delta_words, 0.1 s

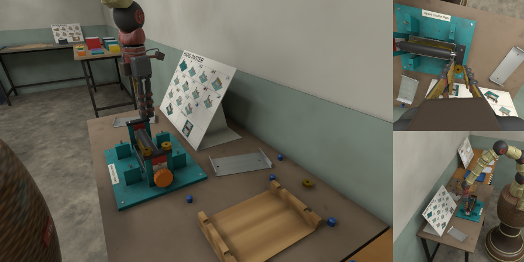R -182 293 670, 0 100 0, -64 0 77, 23. Base. Camera 433, -2 49 87, 100 3 0

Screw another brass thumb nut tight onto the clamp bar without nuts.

R away 1 cw 21 close 10 B500500500
